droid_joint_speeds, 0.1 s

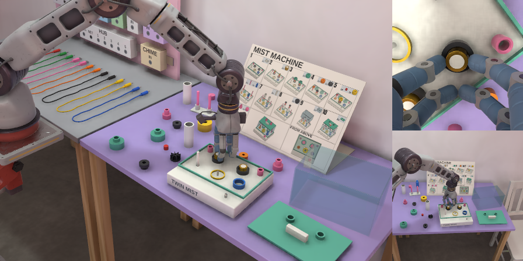R joints 55 50 80 0 51 -106, 676 -547 826, 0 0 -100, 64 77 0, 22, tips 18 -19 147, 18 19 146, -18 8 143, -18 -8 143. Torso joints 363. Base. Camera -265 -1258 1634, 64 56 -53, 67 -74 3

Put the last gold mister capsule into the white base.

[-0.01, -0.15, 0.05, 0.00, 0.10, 0.01, 0.76, 0.000, 0.000, 0.000, 0.000, 0.015, -0.001, 0.000, 0.031, 0.007, 0.000, -0.030, 0.008, 0.000, 0.000, 0.000, 0.00]
